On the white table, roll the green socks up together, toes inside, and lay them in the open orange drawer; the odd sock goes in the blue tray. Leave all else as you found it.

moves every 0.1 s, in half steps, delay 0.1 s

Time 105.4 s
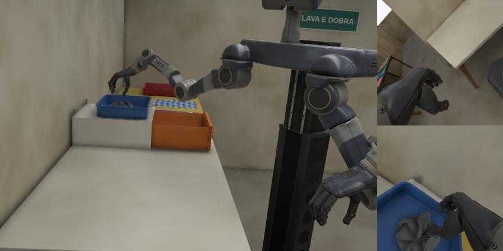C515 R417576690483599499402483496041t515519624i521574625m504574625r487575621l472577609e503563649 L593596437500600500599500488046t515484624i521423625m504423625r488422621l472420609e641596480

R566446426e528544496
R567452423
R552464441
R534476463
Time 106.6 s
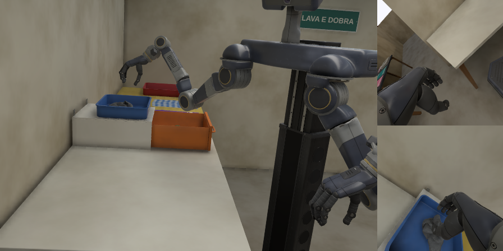C515 R434561670483598499402483497041t515519624i521574625m504574625r487575621l472577609e508573647 L593596437500600500599500488046t515484624i521423625m504423625r488422621l472420609e641596480

hold
hold
hold
hold
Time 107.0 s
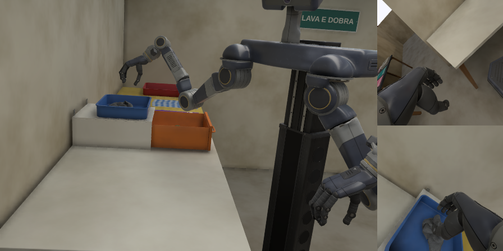C515 R434561670483598499402483497041t515519624i521574625m504574625r487575621l472577609e508573647 L593596437500600500599500488046t515484624i521423625m504423625r488422621l472420609e641596480

done
